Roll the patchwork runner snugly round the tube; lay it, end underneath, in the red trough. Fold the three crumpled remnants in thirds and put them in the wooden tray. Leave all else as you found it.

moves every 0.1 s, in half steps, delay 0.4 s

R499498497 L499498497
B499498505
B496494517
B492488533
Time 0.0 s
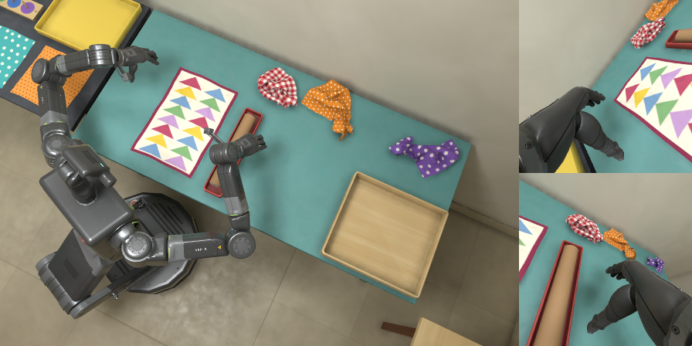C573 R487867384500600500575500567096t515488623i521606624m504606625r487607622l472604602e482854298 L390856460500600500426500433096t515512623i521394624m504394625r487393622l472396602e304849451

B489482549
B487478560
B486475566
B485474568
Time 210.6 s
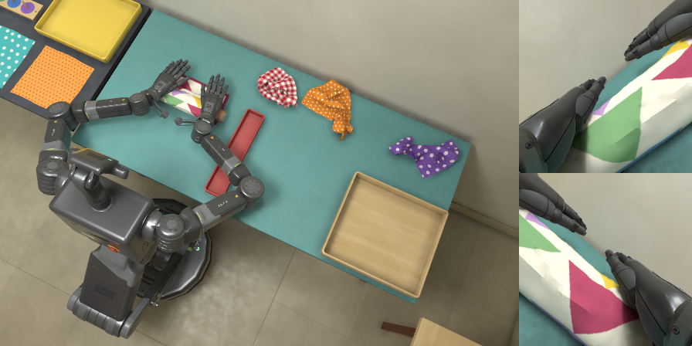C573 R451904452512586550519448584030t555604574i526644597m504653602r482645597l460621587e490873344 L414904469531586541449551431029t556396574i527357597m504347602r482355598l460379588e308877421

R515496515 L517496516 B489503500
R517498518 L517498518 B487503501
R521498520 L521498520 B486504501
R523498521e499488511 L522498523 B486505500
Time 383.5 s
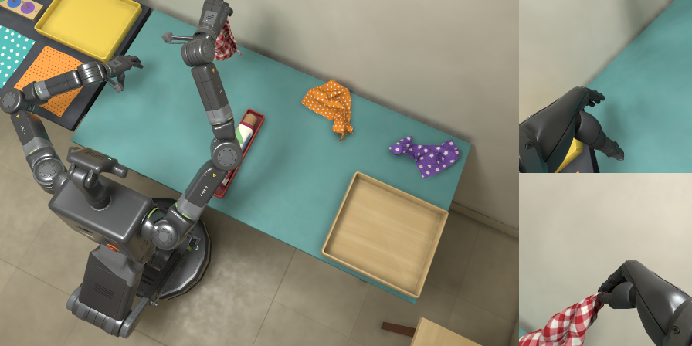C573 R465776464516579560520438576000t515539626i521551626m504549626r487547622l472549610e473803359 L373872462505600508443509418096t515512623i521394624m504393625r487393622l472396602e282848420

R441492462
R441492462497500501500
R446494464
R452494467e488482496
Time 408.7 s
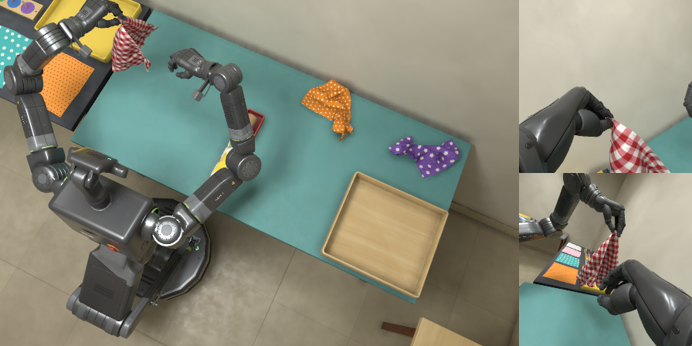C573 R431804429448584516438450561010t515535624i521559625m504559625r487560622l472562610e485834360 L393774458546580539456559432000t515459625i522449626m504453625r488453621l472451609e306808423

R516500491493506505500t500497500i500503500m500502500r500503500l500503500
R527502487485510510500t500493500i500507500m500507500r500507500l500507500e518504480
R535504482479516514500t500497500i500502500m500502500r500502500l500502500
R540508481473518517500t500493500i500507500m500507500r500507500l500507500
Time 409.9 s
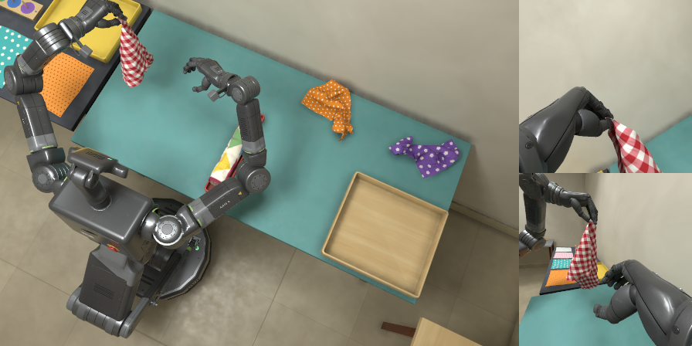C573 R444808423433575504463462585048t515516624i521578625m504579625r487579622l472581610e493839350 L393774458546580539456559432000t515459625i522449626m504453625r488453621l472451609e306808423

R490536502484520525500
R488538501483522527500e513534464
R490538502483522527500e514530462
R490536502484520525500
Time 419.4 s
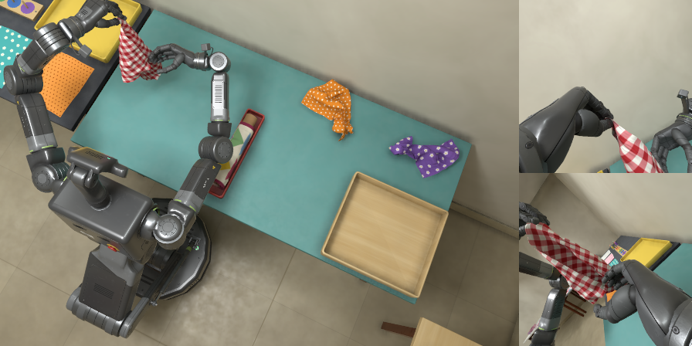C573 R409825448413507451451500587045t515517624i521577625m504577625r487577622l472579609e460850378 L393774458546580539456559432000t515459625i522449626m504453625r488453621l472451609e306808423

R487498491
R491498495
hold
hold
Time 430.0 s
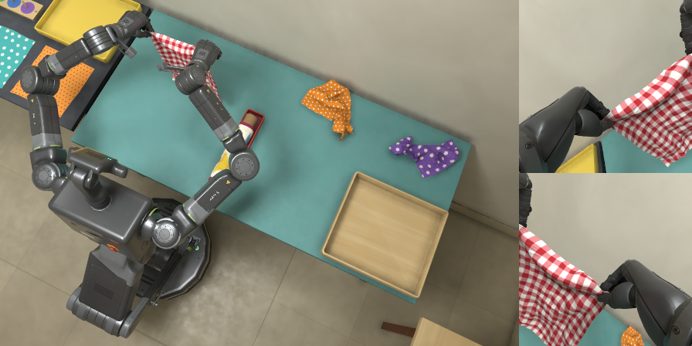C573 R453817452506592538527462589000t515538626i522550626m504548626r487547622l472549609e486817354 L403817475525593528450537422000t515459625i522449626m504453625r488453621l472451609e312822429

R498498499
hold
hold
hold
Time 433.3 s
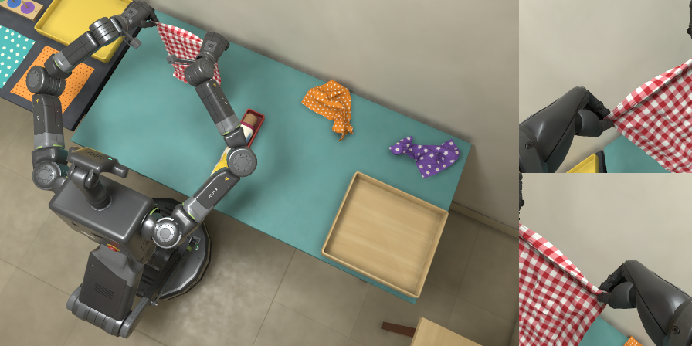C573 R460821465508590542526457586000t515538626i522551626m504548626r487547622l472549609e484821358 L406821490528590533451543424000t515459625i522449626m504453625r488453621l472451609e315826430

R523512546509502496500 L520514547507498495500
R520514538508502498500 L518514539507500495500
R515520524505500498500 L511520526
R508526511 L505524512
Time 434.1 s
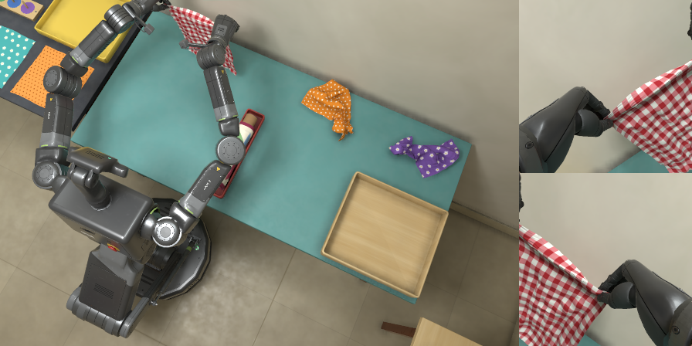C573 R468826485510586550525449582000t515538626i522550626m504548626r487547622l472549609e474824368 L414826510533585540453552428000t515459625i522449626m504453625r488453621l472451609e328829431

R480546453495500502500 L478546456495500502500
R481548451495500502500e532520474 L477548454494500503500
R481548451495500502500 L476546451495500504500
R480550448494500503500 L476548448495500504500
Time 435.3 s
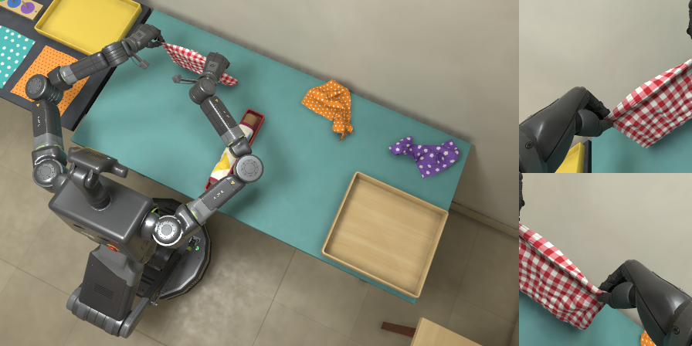C573 R458853462508590542526458587000t515538626i522550626m504548626r487547622l472549609e489837356 L404853487527590533451543424000t515459625i522449626m504453625r488453621l472451609e306842430

R477546449489500503500 L477546449492500507500
R479548450489500503500 L477548449492500507500
R479546450489500503500 L475546450493498505500
R477546449492500502500 L475546450493500505500
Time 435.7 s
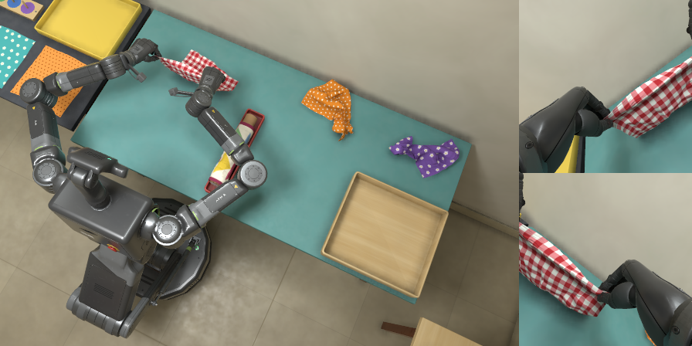C573 R453862452506593537527462589000t515538626i522551626m504548626r487547622l472549609e493841351 L399862477525593529449538422000t515459625i522449626m504453625r488453621l472451609e300845428

R478540447492500502500 L476542448493500505500
R478538447492500502500e507510488 L476538448493500505500
R477534449492500502500 L476534448493500505500e478502490
R477532449490500502500 L475532450492500507500
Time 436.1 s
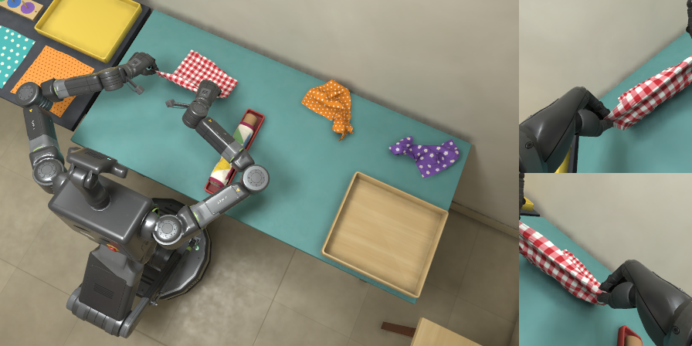C573 R449872442504595531528469591000t515538626i522551626m504548626r487547622l472549609e494845348 L395872468522595524449532420000t515459625i522449626m504453625r488453621l472451609e295849426

R477528449490500502500 L475526450492500507500
R476526447491500504500 L476526448491500504500
R478524447491500504500 L476524448493500505500
R478524447492500502500 L476524448493500505500
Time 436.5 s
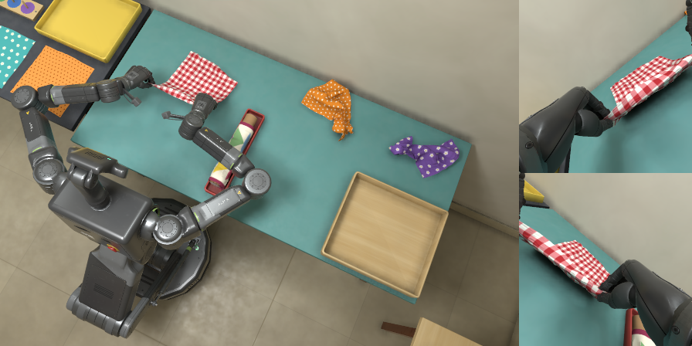C573 R444880432503596527528474592000t515538626i522551626m504548626r487547622l472549609e496848345 L390880457519596519447526419000t515459625i522449626m504453625r488453621l472451609e290851424

R478526447490500502500e503506495 L474526447492500507500
R477526449492500502500e500506496 L474526447493500505500
R476524448492500502500e500506496 L474526447493500505500
R477524449492500502500 L476524448493500505500
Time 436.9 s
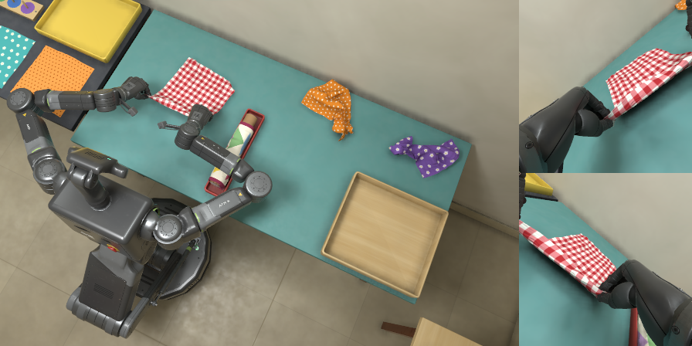C573 R439885422501598520529480594000t515538626i522551626m504548626r487547622l472549609e497850344 L386885447515598514447521418000t515459625i522449626m504453625r488453621l472451609e286852422

R478522452492500502500 L477522454493498505500
R483520459492500502500 L481520460493500505500
R486514467 L485516469495500504500
R490510476496500500500 L488510476495500504500
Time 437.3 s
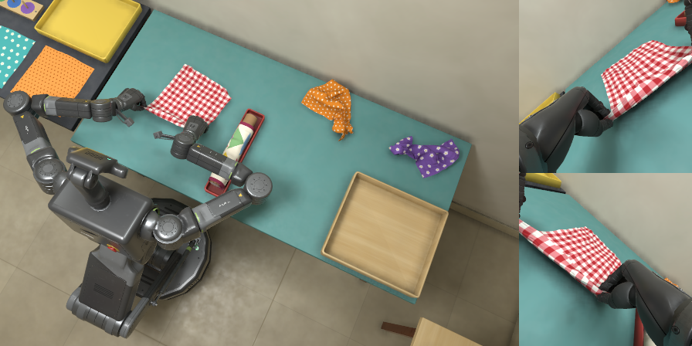C573 R434891412499599515529486595000t515538626i522551626m504548626r487547622l472549609e497852343 L381891437513599510446515417000t515459625i522449626m504453625r488453621l472451609e283853419

R496504486497500501500 L491504486
R498500495
hold
L500498500
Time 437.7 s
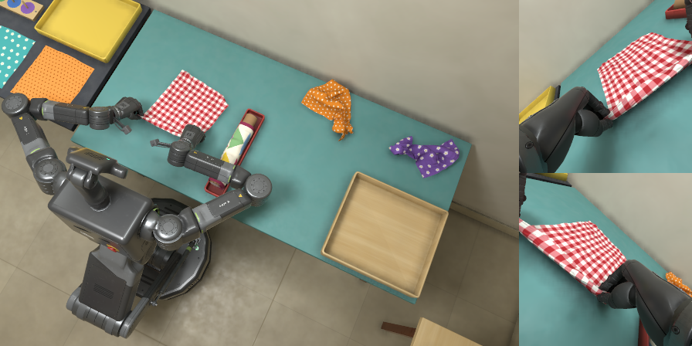C573 R431895404498599511529490595000t515538626i522551626m504548626r487547622l472549609e497855342 L377895430510599506446510416000t515459625i522449626m504453625r488453621l472451609e280854418

hold
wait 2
R503492499500502500500 L503494504500502500500
R505488503500504500500 L507488508500504500500
R507482504500506500500 L513482514500506500500
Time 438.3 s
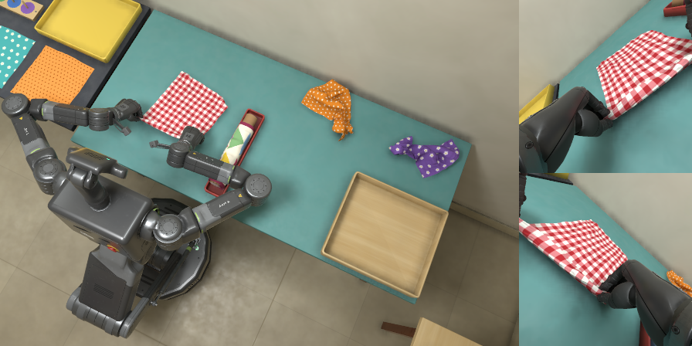C573 R430896403498600510529491595000t515538626i522551626m504548626r487547622l472549609e497855342 L377895429509599504446509416000t515459625i522448626m504453625r488453621l472451609e280854418

R509478505500506500500 L516478517499508502500
R511476506500508500500 L519478519499510502500
R510478507499508502500 L521478520499510502500
R510480507499510502500 L521478520500510500500
R510482507499508502500 L520480522500508500500e512486511
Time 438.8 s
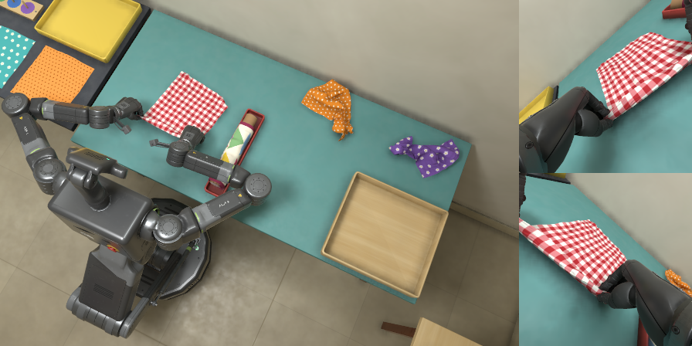C573 R431894404498600509532492595000t515538626i522551626m504548626r487547622l472549609e497854343 L378894430509599504444509418000t515459625i522449626m504453625r488453621l472451609e281854418

R511484508497508501500e499486506 L520484522499508502500
R512486511497506501500e500486504 L522486523499506502500
R513488514498506499500e501488503 L521488525499506502500
R515492515499506502500 L521490525499506502500
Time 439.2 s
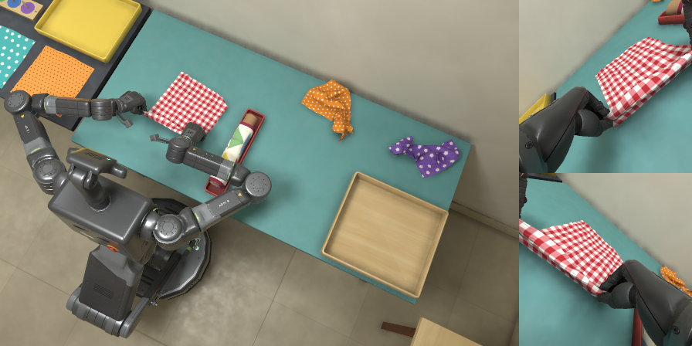C573 R433890405498600509537493593000t515538626i522550626m504548626r487547622l472549609e496852344 L382890434509600503439507421000t515459625i522449626m504453625r488453621l472451609e284852420

R515492515499506502500 L521492525499506502500
R515494515497506501500 L521494525499506502500
R514496517497504501500 L521496525497504501500
R516500517497504501500 L519498524497504501500
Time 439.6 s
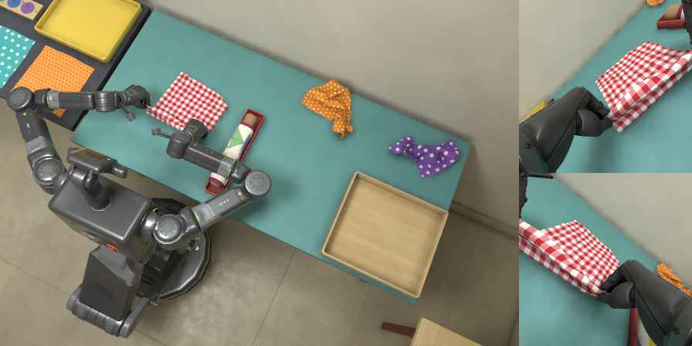C573 R435888408498600507541494591000t515538626i522550626m504548626r487547622l472549609e496850345 L386888439508600501435506424000t515459625i522449626m504453625r488453621l472451609e287850422

R517504518 L520504522
R518508521499500502500 L519506524499500502500
R518512521497500501500 L517512523498500504500
R516514520497500501500 L516514520
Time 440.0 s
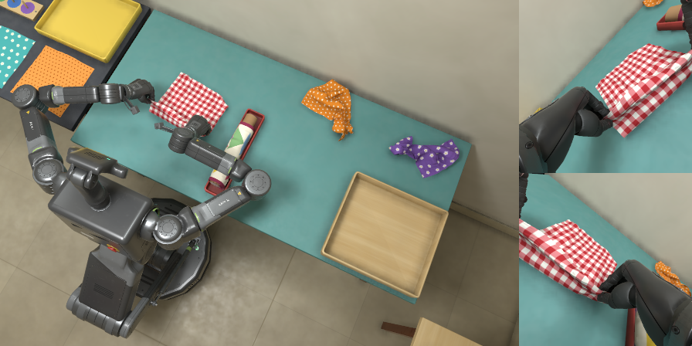C573 R438887411497600506545496589000t515538626i522550626m504548626r487547622l472549609e496850345 L390887445506600500432504427000t515459625i522449626m504453625r488453621l472451609e291850424

R515516519497500501500 L516516520499500502500
R515518519496500503500 L515518519496500503500
R516520520496500503500 L515520519496500503500
R515522519496500503500 L513522518495500504500
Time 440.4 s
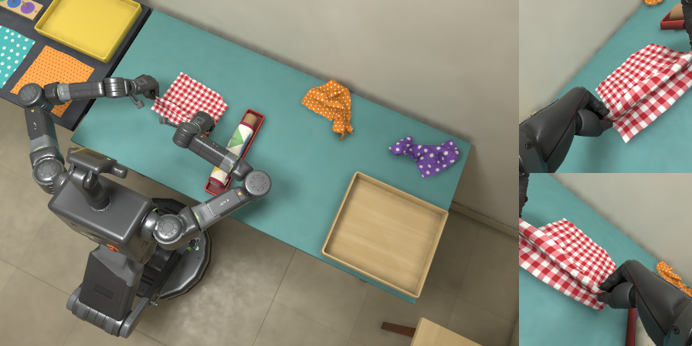C573 R442889416496600504546498589000t515538626i522550626m504548626r487547622l472549609e496850345 L394889450505600498431502427000t515459625i522449626m504453625r488453621l472451609e296851426

R512520516496500503500 L512520516
R510518512496500503500 L511518513498500504500
R509514509 L509514509
R506510506497500501500e497498505 L505508507499500502500
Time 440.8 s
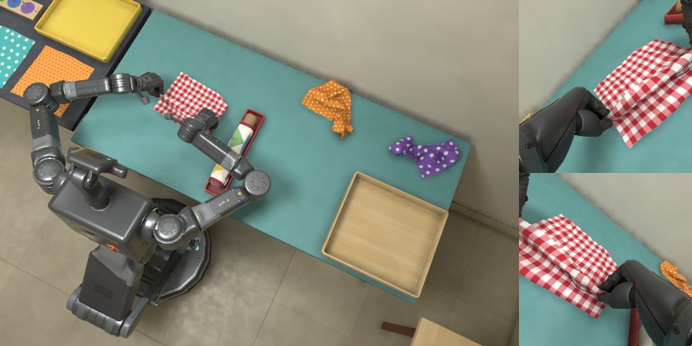C573 R445893420495600501546501589000t515538626i522550626m504548626r487547622l472549609e496852345 L397893454503600495431499427000t515459625i522449626m504453625r488453621l472451609e300852427

hold
hold
L499498497
hold
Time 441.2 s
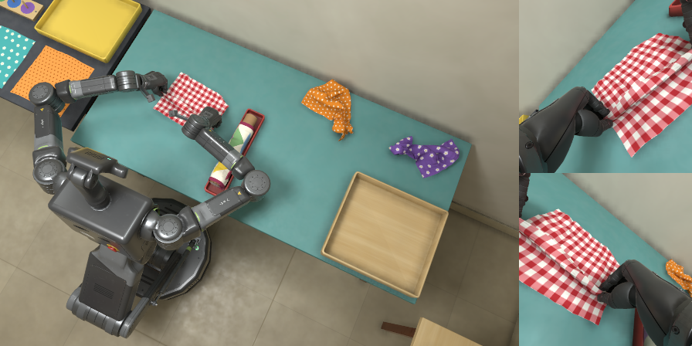C573 R447897423493600499546504589000t515538626i522550626m504548626r487547622l472549609e495854345 L399897457501600494431496428000t515459625i522449626m504453625r488453621l472451609e304854428

hold
R500500500t501516495i498492497m500497498r500501500l500501500 Lt501489496i498507497m500502498r500499500l500499500
R500502500t500512496i498495498m500499498r500502500l500502500 L500500500t500493497i499504498m500500499r500497500l500497500
R500502500t500501498i499504499m500507499r500508500l500506500 L502502501t500503500i499493501m500492500r500490501l499492500
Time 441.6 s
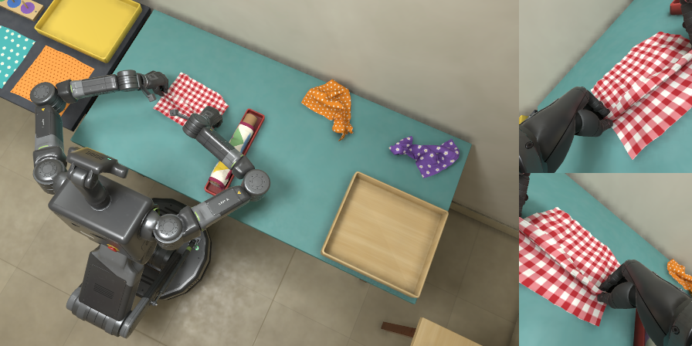C573 R447897423493600498546505589000t515538626i522550626m504548626r487547622l472549609e495853346 L399897457500600493431495428000t515459625i522449626m504453625r488453621l472451609e304854428

R500502500t500504499i499501500m500503500r500504500l500504500 Lt500502500i499500499m500495500r500494500l500494500
R500502500t501498498i500506499m500508500r500508500l500508500 L501502498t500508500i499495498m500489500r500491500l500493500
Rt501490499i500512499m500511501r500511500l500510500 L501502498t500512500i500490499m500488500r500489500l500492500
R498500499t501483498i500520498m500513499r500516500l500514500 Lt500516500i500485500m500486500r500490500l500488500
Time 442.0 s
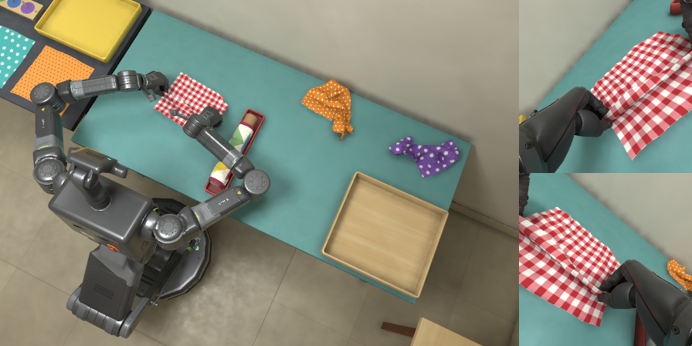C573 R447898424493600498546505589000t515538626i521551626m504549625r487549622l472550609e495853346 L399898457500600493431495427000t515458624i522447626m504452625r488451621l472449609e304854428

Rt500485500i500515500m500514500r501510500l500511501 Lt500513500i500487500m500488500r500488500l500490500
Ri500507500r500509500l500510500 Li500493500l500491500
Ri500501501 Lt500503500l501493500
Lr500498500
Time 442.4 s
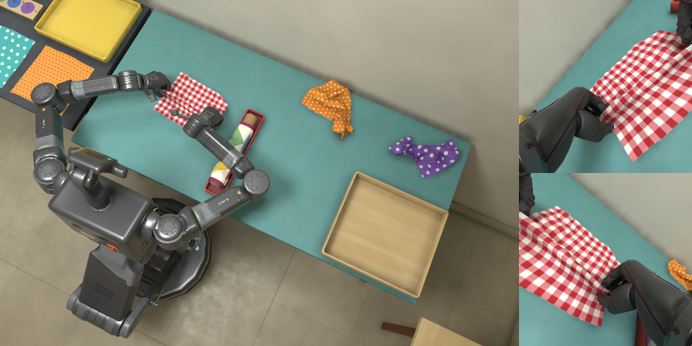C573 R447899424493600498546505589011t515534624i521561625m504560625r487560622l472561609e495854346 L400899458500600493431495427014t515468624i521438625m504438625r488438622l472439609e305855428

hold
hold
hold
R503496504t500499500i500501500m500501500r500501500l500501500 L504496502t500501500i500499500m500499500r500499500l500499500
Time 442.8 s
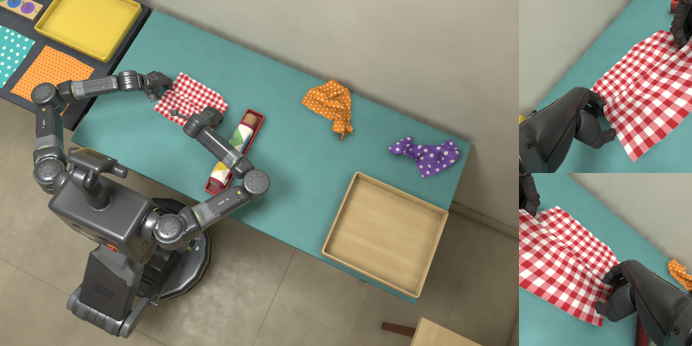C573 R447899424493600498546505589035t515522624i521572625m504571625r487572622l472573609e495854346 L400899458500600493431495427034t515478624i521429625m504429625r488429622l472427609e305855428

R507492508t500497500i500503500m500503500r500503500l500504500 L507494508t500503500i500497500m500497500r500497500l500497500
R512488516 L512490516
R514486521i500502500m500503500r500502500 L515486519t500503500i500497500m500497500r500497500l500497500
R515486526t500497500i500502500m500503500r500503500l500503500 L517484523500500500500t500503500i500497500m500497500r500497500l500497500
R515486526i500502500 L519484524i500497500
R516486529500498500500i500502500m500502500 L521486525t500502500r500498500l500498500e528488508
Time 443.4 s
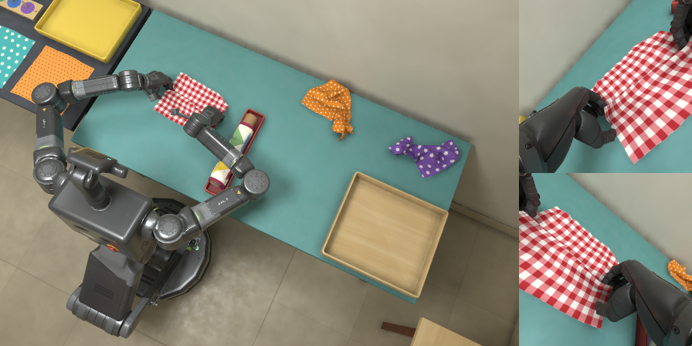C573 R448898425493600498546505589037t515521624i521573625m504573625r487573622l472575609e495854346 L400898458500600493431495427036t515479624i521428625m504427625r488427622l473425609e306855429

R516486534502494501500 L521486525500502500500
R516486538503490499500 L523486526500504500500
R515486540503488499500e490488515 L523486528501504498500
R515486544501488498500e488486518 L525488529501504498500
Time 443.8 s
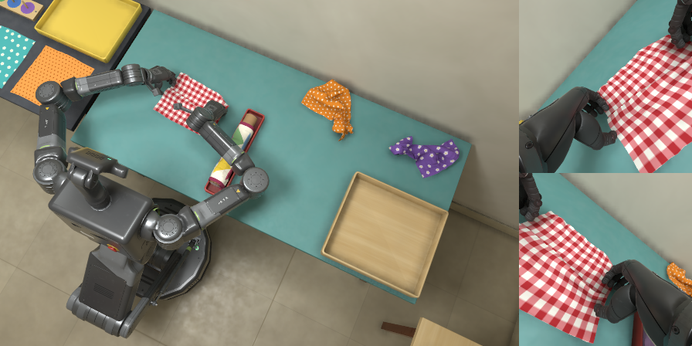C573 R451896430493600498546505589044t515518624i521576625m504576625r487577622l472579609e494853348 L404896463500600493431495428044t515482624i521424625m504423625r488423622l473421610e310854430

R515486544501488498500 L525486529501504498500
R513488543502490501500 L526488528503506499500
R516486543502490501500 L528486529
R515488540503490499500 L524488527501504498500
